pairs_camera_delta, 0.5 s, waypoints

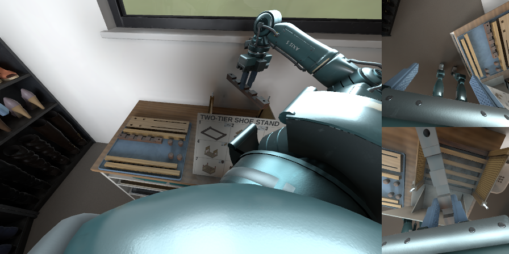R 236 -179 548, 0 68 73, 94 -24 23, 25. L -458 -10 249, 0 68 73, 74 -49 46, 110. Base. Head -42 47. Camera 611, 0 -68 -73

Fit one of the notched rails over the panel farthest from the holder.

R: position x=+185 y=-5 z=+76 rotation rx=+0.0 ry=+16.0 rz=+16.8 grip=-25 | L: position x=+0 y=+0 z=+0 | base forward=+0 left=+0 turn_left=+0.0
